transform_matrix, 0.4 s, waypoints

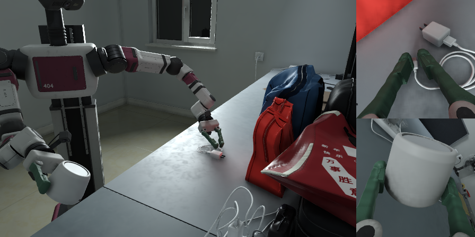R 657 62 907, 83 52 -22, 54 -64 55, 86. L 284 606 772, 88 13 -45, 14 -99 0, 9. Camera 1240 196 1291, -90 22 -36, 24 97 1
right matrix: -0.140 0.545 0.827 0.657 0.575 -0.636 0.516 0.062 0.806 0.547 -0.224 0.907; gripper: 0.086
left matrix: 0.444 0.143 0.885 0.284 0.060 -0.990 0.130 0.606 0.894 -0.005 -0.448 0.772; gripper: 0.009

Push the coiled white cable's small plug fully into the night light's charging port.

right matrix: -0.139 0.545 0.827 0.658 0.576 -0.635 0.515 0.063 0.806 0.548 -0.226 0.906; gripper: 0.077
left matrix: 0.450 0.146 0.881 0.282 0.065 -0.989 0.131 0.612 0.891 -0.001 -0.454 0.765; gripper: 0.010
